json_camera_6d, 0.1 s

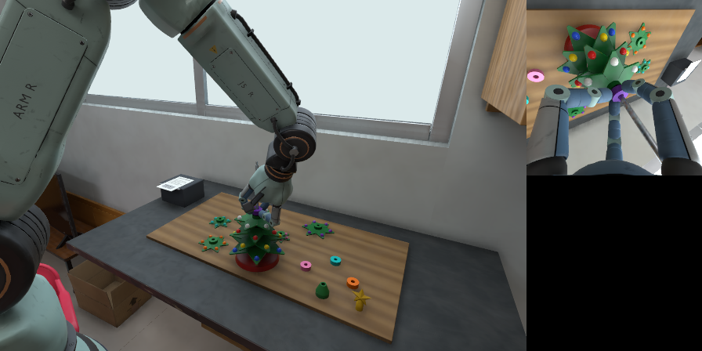R -10 86 679, -26 63 73, -42 -76 50, 20, tips 0 -12 132, 17 11 147, -19 11 147. Base. Camera 482, 0 -93 -36
{"arm": {"position": [-0.010, 0.086, 0.679], "rotation": [-0.869, 0.172, -0.464, -0.419, -0.756, 0.503], "gripper": 0.020, "thumb": [0.000, -0.012, 0.132], "index": [0.017, 0.011, 0.147], "middle": [-0.019, 0.011, 0.147]}, "base": [0.000, 0.000, 0.000]}

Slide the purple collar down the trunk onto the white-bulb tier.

{"arm": {"position": [-0.010, 0.087, 0.680], "rotation": [-0.869, 0.174, -0.463, -0.419, -0.755, 0.504], "gripper": 0.005, "thumb": [0.000, -0.012, 0.132], "index": [0.010, 0.009, 0.144], "middle": [-0.010, 0.009, 0.144]}, "base": [0.000, 0.000, 0.000]}
